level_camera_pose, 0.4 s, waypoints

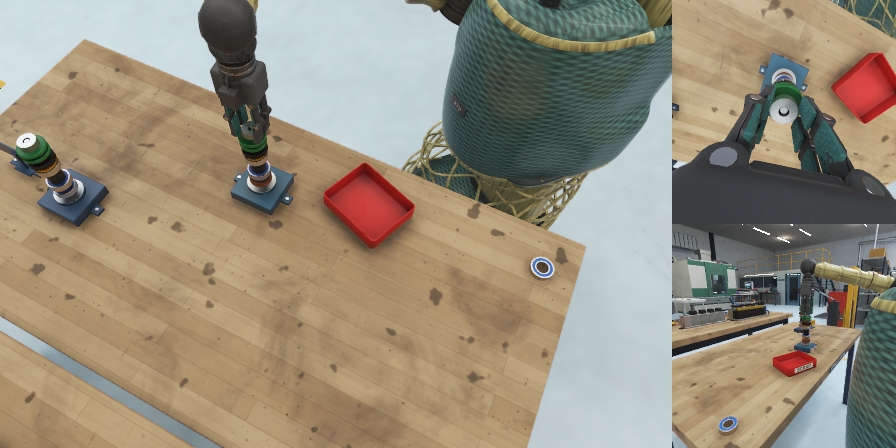R -155 739 629, 0 100 0, 93 0 -37, 34. Camera 966, 1 87 49, 100 -1 0
R461685407500600500593500463034

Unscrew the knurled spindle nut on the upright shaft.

R461685407500600500594500465024
